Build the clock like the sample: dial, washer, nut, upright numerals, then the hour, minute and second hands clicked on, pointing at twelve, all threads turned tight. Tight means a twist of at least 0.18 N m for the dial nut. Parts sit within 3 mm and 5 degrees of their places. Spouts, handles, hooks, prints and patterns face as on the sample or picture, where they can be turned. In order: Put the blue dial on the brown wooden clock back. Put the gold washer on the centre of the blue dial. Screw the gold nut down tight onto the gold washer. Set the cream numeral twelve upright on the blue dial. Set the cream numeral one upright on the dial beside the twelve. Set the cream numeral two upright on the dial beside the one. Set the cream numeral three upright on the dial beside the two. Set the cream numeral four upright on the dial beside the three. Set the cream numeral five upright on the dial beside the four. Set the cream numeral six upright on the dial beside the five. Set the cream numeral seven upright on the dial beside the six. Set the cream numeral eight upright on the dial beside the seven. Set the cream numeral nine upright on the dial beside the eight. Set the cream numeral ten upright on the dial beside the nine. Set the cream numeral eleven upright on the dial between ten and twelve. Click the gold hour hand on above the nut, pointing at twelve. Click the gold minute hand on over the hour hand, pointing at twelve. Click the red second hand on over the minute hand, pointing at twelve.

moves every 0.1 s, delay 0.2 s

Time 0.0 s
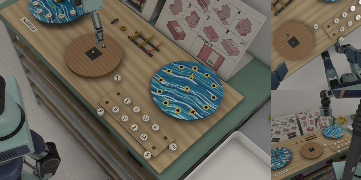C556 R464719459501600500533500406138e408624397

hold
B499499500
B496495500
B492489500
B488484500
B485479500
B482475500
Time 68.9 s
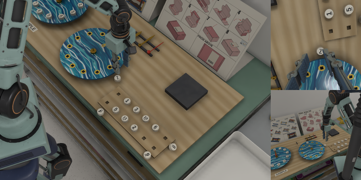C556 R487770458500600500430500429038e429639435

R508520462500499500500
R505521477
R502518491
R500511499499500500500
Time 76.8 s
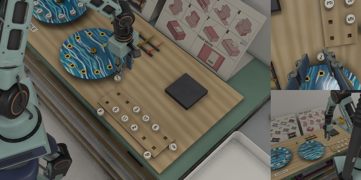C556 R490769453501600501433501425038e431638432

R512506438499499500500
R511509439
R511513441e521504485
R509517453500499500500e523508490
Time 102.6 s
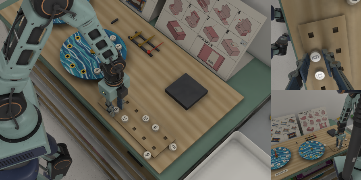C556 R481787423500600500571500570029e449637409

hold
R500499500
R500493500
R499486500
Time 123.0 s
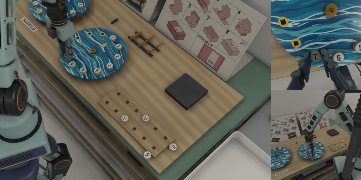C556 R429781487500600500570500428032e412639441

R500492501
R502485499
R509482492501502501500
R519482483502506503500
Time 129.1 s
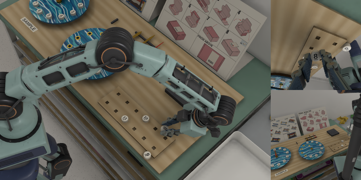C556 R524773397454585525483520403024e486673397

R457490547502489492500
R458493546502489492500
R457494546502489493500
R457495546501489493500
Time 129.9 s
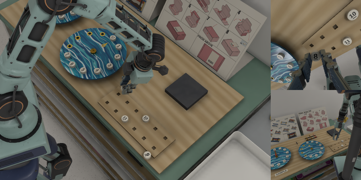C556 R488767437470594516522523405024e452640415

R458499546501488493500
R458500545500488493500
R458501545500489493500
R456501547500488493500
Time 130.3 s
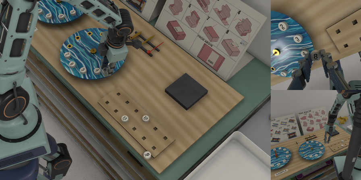C556 R470766457478597512540520411024e437634419

R458502546499488494500
R458503546499487494500
R458505546499487493500
R457507546499486492500
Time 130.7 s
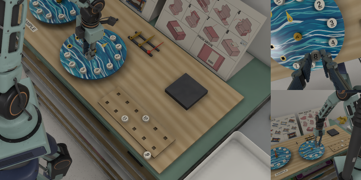C556 R452767478486599506557513419024e426633426

R460510542498486493500
R469513534498487494500
R478516524499490495500
R489516512500495498500
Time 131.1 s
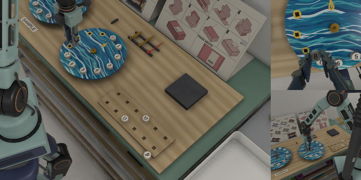C556 R434771497496600501574503433024e416638438

R497514503
R500508500
R500503499500500500500
hold
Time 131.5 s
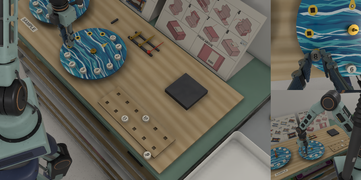C556 R430777502500600500579500438024e412643445

hold
R501502499
R502505499
R501507499
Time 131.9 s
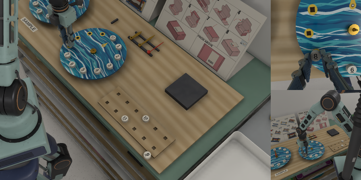C556 R430778502500600500579500438024e412643446

R500507500
R500507500e496504504
R500509500e496505505
R500510500e499504505
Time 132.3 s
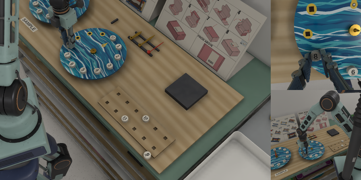C556 R430780501500600500579500438024e413644447

R501509500
hold
hold
R500505500
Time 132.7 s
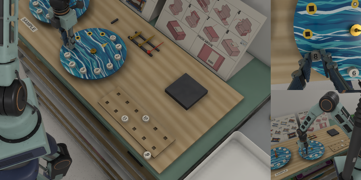C556 R430781501500600500579500438024e412645448

R500502500
R501501500
hold
hold
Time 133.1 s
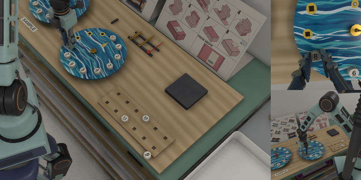C556 R430781501500600500579500438024e412645448

R501501500500500499514
hold
hold
hold
R499495500
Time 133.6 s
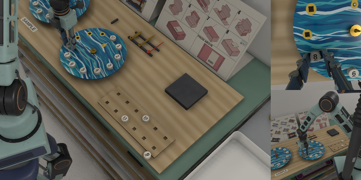C556 R431781501501600500579500438038e412645448

R499488500
R504483494
R511482484
R520483471
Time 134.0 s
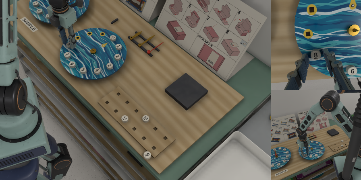C556 R430778501501600500579500438038e411644446

R528486459
R533489450
R535492448499501501500
R534494448
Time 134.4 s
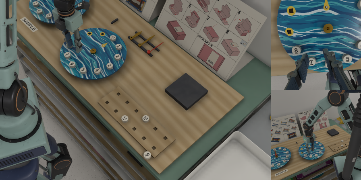C556 R440771487501600501579500438038e414636436

R533496449
R534497449
R534497449500501499500
R534498449
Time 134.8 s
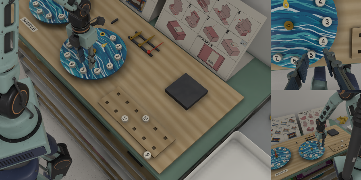C556 R454769464500600501578501437038e420630423

R535499448499501500500
R535500448
R534501450
R534501449e514501491
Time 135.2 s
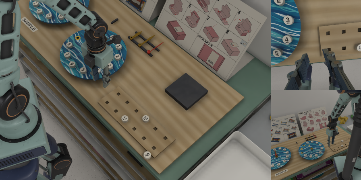C556 R469768441500600501577501436038e425628413

R535502448e516503492
R534503449499501500500
R534503449
R534505449
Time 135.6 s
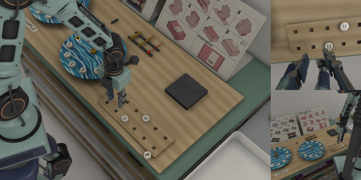C556 R483769419500600501577501436038e432628407

R535506449500501499500
R534508450
R534510449
R530513454
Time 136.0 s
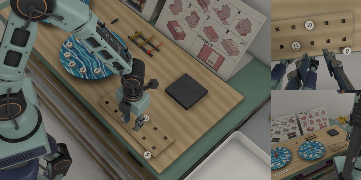C556 R498771396500600501576501435038e443632402

R522516466
R513517481499501499500
R506516493e514510501
R502511499e508506504
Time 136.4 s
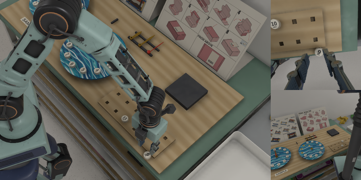C556 R509777378500600501576501435038e456638394

R500504501
R499500501500500500500
hold
hold
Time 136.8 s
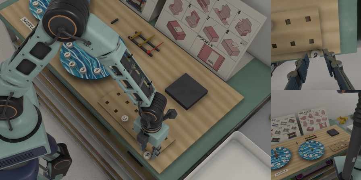C556 R510781377500600500576500434038e460641395

R498507499
R496513497
R497514498
R498511500
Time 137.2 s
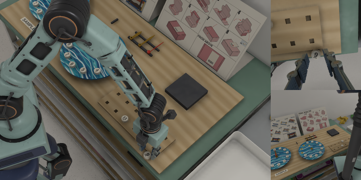C556 R509782377500600500576500434038e461642394

R499506500
hold
R500501500
hold
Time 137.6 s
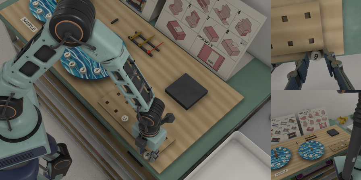C556 R509786376500600500576500434038e463644394

R500500500500500500462
hold
hold
hold
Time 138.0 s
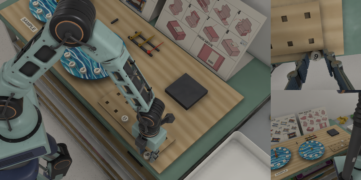C556 R509786376500600500576500434035e463644394

hold
hold
R500499500
R500493500
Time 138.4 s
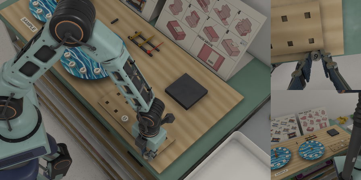C556 R509786376500600500576500434024e463644393

R500486501
R496480508500499500500
R491476518500498500500
R483476532500497500500
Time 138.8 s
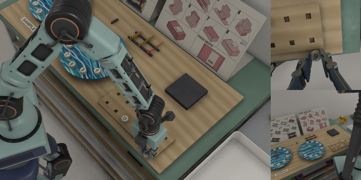C556 R509782377500600500576500435024e461642394

R476480544500495500500
R473484550500495501500
R473488551500495501500
R472491552500495501500
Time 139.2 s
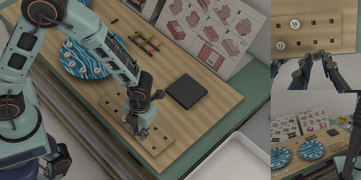C556 R500773393501600500579499439024e449634399

R472492553500495501500
R472493553500495500500
R472495553501496500500
R472496553501496500500
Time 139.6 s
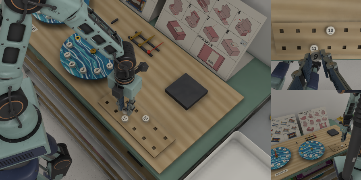C556 R489769415500600499584499445024e437630406

R472497552501495501500
R472497552501495501500
R472498552501496501500e487502518
R472499553500496500500e488504521
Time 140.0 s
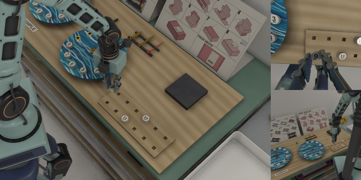C556 R477767439500600500587500451024e430629411

R471500554500495500500e490505521
R472500553501495500500
R472501552501496501500
R472501553501496500500
